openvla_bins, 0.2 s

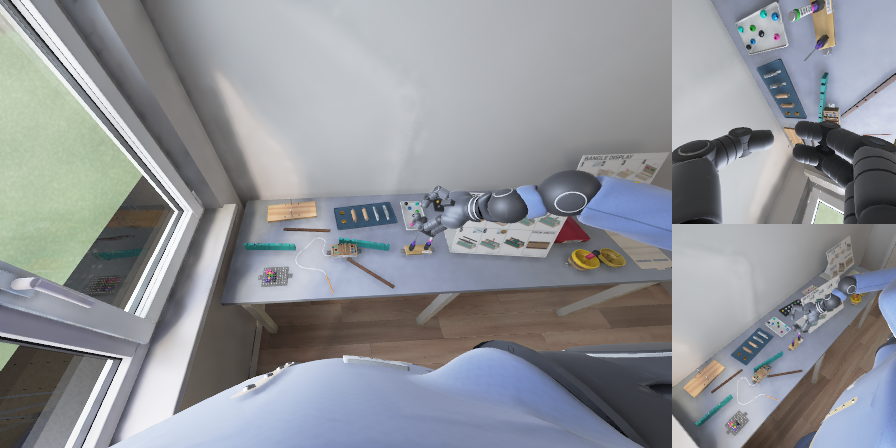R 282 -41 745, -40 -1 92, -35 92 -15, 23, tips 0 -23 159, 15 22 160, -15 22 160. Camera 850, -1 -61 -79

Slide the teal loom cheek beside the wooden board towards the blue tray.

120 132 138 121 134 123 38 128 128 128 128 128 128 128 128 128
